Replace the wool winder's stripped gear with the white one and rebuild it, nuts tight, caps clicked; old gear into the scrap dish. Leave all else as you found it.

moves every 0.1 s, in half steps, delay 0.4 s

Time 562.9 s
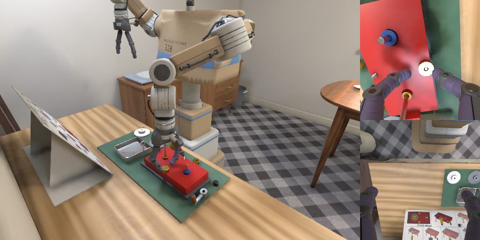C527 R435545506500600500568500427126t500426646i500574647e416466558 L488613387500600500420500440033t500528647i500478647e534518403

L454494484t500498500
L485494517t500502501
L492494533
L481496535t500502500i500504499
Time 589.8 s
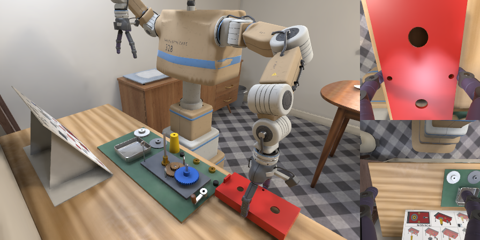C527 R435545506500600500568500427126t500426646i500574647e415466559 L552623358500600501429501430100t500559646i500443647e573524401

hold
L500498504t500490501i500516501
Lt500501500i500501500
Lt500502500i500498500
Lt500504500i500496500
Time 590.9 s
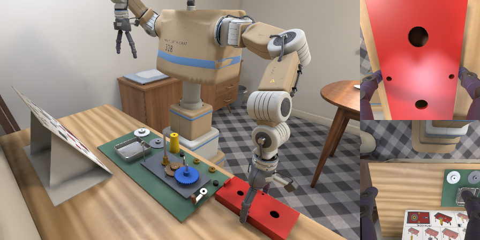C527 R435545506500600500568500427126t500426646i500574647e415466558 L552625358500600500429500430117t500568646i500434647e573525401

L501480503
L501452503
L500446504
L500470504
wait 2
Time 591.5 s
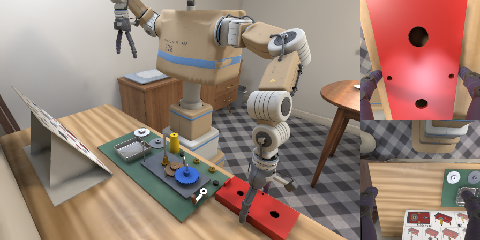C527 R435545506500600500568500427126t500426646i500574647e415466558 L552622358500600500429500430118t500568646i500433647e574523401

hold
L476490516500492500500t500488500i500511500
L450482528500482500500
L429476539500476500500t500490500i500511500
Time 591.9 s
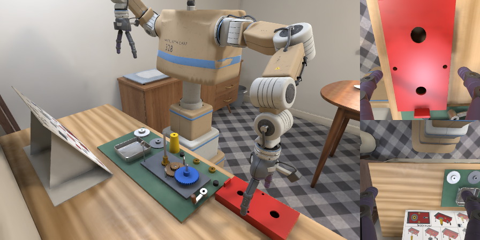C527 R435545506500600500568500427126t500426646i500574647e415466558 L552617358500600500429500430118t500568646i500433647e575521401

L418474546500474500500t500495500i500511500
L415474547500472500500t500496500i500511500
L415474547502472501500t500496500i500511500
L413474548502472501500t500494500i500511500
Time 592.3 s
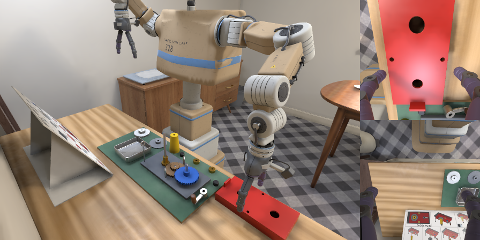C527 R435545506500600500568500427126t500426646i500574647e415466558 L545615362500600500436500423098t500557646i500442647e574520401

L412474549502470501500t500492500i500511500e442486495
L414474549500470500500t500491500i500512500e437478497
L416474545500472500500t500492500i500512500e433480499
L432478538502478501500t500493500i500512500e442482502
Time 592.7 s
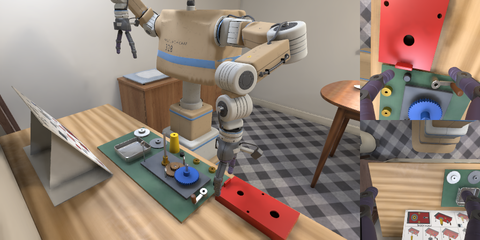C527 R435545506500600500568500427126t500426646i500574647e415466558 L526610372500600500453499412081t500552646i500455647e566519400

L450484528502484501500t500489500i500506500e450484505
L476492516500492500500t500488500i500505500
L491494506t500488500
Lt500491498i500517495
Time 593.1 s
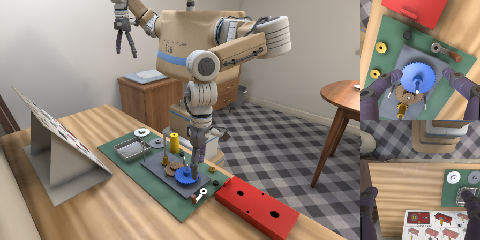C527 R435545506500600500568500427126t500426646i500574647e416466558 L508605381500600499472499404057t500541646i500468647e553514400

Lt500496500i500501500
L501498503
L501510503
L501524503
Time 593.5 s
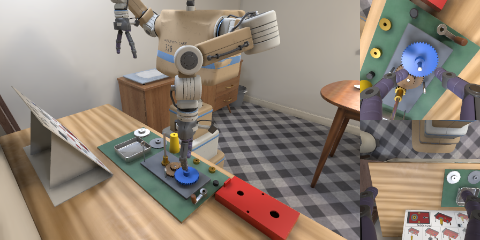C527 R435545506500600500569500427126t500426646i500574647e416466558 L503604384500600500477500403036t500528646i500475647e550513400

L501536503
L501542503500500500500
L502534504
L501522505
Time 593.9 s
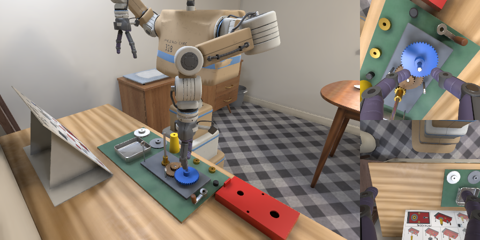C527 R435545506500600500568500427126t500426646i500574647e416466558 L503606384500600500477500403033t500525646i500476647e550515400

L501508503
L501500503
hold
hold
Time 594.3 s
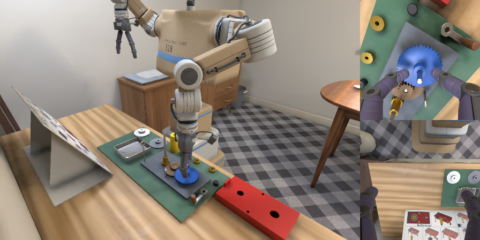C527 R435545506500600500568500427126t500426646i500574647e416466558 L503614384500600500477500403033t500525646i500476647e549519400

Lt500494500i500506500
hold
Lt500494500i500506500
Lt500494500i500506500
Lt500494500i500506500
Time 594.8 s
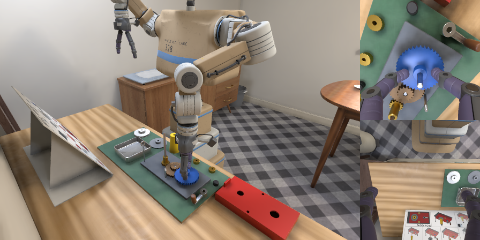C527 R435545506500600500568500427126t500426646i500574647e416466558 L503615384500600500477500403031t500524646i500476647e549520400

Lt500498499i500502499
Lt500494497i500509496
Lt500490495i500517493
Lt500486494i500521491
Lt500487495i500520492
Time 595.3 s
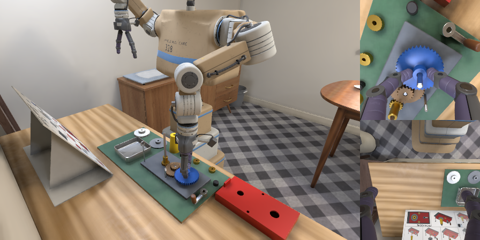C527 R435545506500600500568500427126t500426646i500574647e416466558 L503615384500600500477500403019t500517647i500482648e549520400

hold
hold
L501480503
L501458503
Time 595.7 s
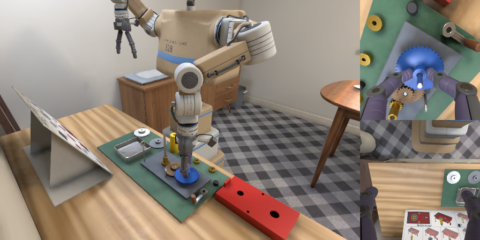C527 R435545506500600500568500427126t500426646i500574647e416466558 L503615384500600500477500403016t500516646i500484646e549520400

L501432503
L503416502e507450504
L526432492e518452504
L552458480e531470503
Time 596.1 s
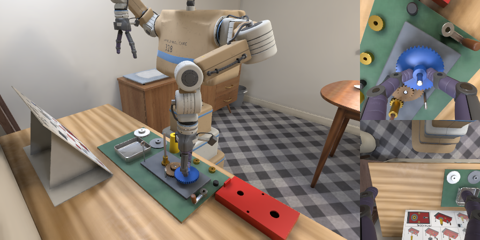C527 R435545506500600500568500427126t500426646i500574647e416466558 L504611384500600500477500403016t500516646i500484646e550518400

L574482470
L593500463
L597512460
L597520460
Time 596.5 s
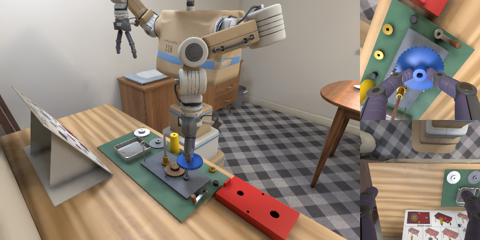C527 R435545506500600500568500427126t500426646i500574647e416466558 L509598381500600500477500403016t500516646i500484646e556509400

L592530465
L588542467501498498500
L568552473
L548560482498500499500
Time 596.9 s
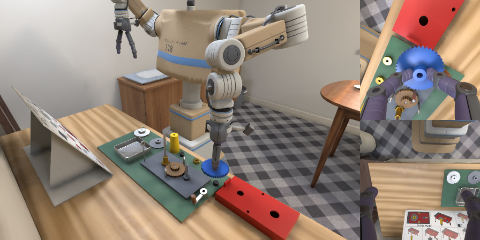C527 R436545506500600500568500427126t500426646i500574647e416466558 L529601372499600500477500403016t500516646i500484646e570511401

L526546492
L508524498e497522498
L501508503
L500500504
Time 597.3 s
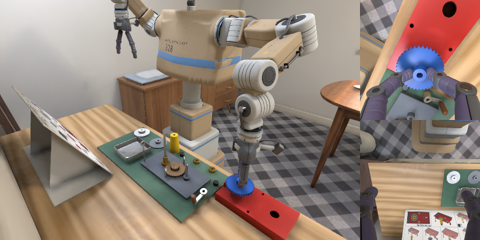C527 R435545506500600500568500427126t500426646i500574647e415466558 L544613366500600501478501402016t500516646i500484646e575517402

hold
hold
Lt500490496i500515494
Lt500497499i500505498
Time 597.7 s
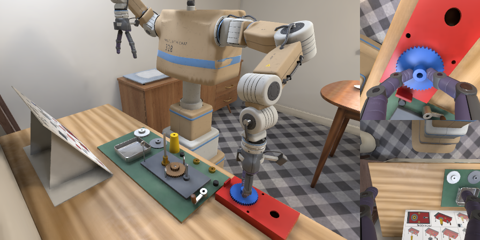C527 R435545506500600500568500427126t500426646i500574647e415466558 L545616365500600501478501402016t500516646i500484646e576520402

Lt500501500i500499500
Lt500503500i500497500
Lt500505500i500495500
Lt500512500i500488500
Lt500510500i500490500
Lt500506500i500494500
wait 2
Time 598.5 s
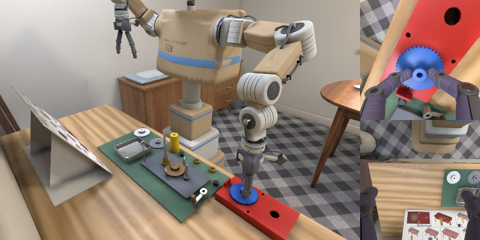C527 R435545506500600500568500427126t500426646i500574647e415466558 L545616365500600500478500403025t500521646i500479647e576520402

L501494503
L501484503
L497470505
L475460518
L449456530
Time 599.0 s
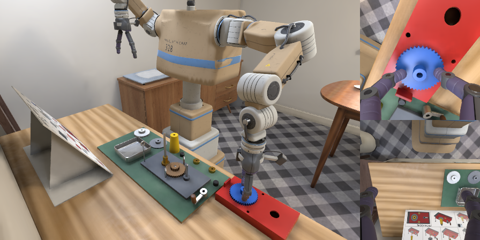C527 R435545506500600500568500427126t500426646i500574647e415466558 L545616365500600500478500402041t500529646i500471647e576520402

L427462542
L414470549
L408476552
L408480554
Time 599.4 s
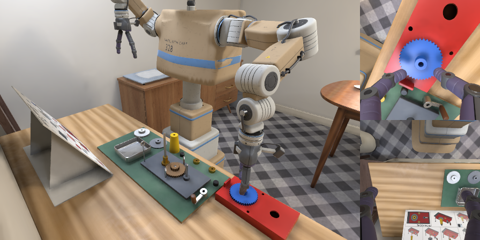C527 R435545506500600500568500427126t500426646i500574647e415466558 L540609368500600500478500403041t500529646i500471647e576517402

L408486554
L406488555e422488497
L407494553e411480504
L411500551e413488508
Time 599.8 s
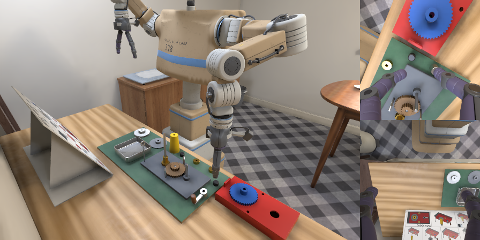C527 R435545506500600500568500427126t500426646i500574647e415466558 L521604379500600500478500402041t500529646i500471647e565515400

L430508542
L454516530
L476512516
hold
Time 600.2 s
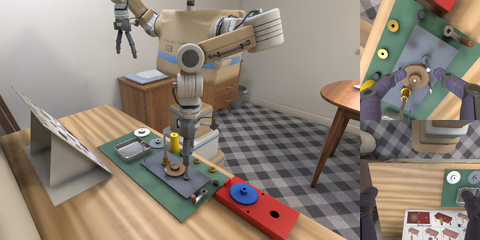C527 R435545506500600500568500427126t500426646i500574647e416466558 L500604390501600500478500402041t500529646i500471647e548512400

hold
hold
hold
hold
